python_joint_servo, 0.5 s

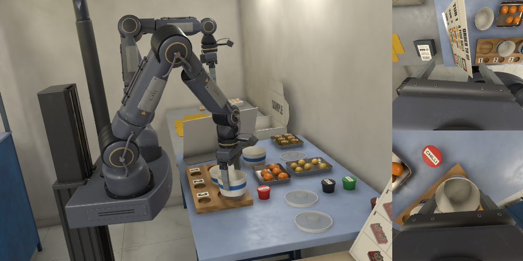R joints -15 37 3 116 -35 39 73, 393 -101 933, 0 0 -100, -45 -89 0, 94. L joints -12 1 -19 92 -20 85 -5, 376 346 1196, 0 0 -100, 0 -100 0, 110. Torso joints 576. Base. Camera 329 -1271 1472, -3 96 -29, 99 0 -11
right.servo_j([-0.266, 0.644, 0.049, 2.018, -0.604, 0.679, 1.281])
right.gripper.move(0.094)
left.servo_j([-0.211, 0.010, -0.324, 1.605, -0.347, 1.486, -0.091])
left.gripper.move(0.110)
torso.move(0.576)
base.move(0.000, 0.000, 0.000)

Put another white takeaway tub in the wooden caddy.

right.servo_j([-0.328, 0.657, 0.037, 2.026, -0.587, 0.672, 1.386])
right.gripper.move(0.091)
left.servo_j([-0.211, 0.011, -0.324, 1.604, -0.346, 1.486, -0.092])
